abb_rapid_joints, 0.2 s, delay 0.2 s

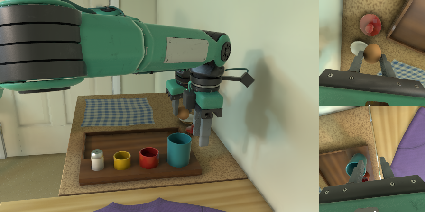R joints 108 40 -112 85 -75 81 -139, 670 -265 125, 0 0 -100, 0 -100 0, 39. L joints 94 3 -102 62 86 -95 -21, 701 23 65, 5 32 -95, -98 -19 -12, 41. Torso joints 515. Base. Camera 456 -858 462, 17 90 -39, 98 -17 3
T_ROB_R: MoveAbsJ [108.4,39.7,-112.4,85.1,-75.3,80.7,-138.8], vmax, fine, tool0;
T_ROB_R: g_MoveTo 39.1;
T_ROB_L: MoveAbsJ [93.8,3.5,-102.1,61.7,86.3,-95.4,-20.6], vmax, fine, tool0;
T_ROB_L: g_MoveTo 40.9;
Set_torso [515.1];
Set_base [0.0,0.0,0.0];

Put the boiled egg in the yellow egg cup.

T_ROB_R: MoveAbsJ [108.4,39.7,-112.5,85.0,-75.3,80.7,-138.8], vmax, fine, tool0;
T_ROB_L: MoveAbsJ [94.1,8.4,-97.8,83.3,78.6,-85.8,16.0], vmax, fine, tool0;
T_ROB_L: g_MoveTo 38.0;
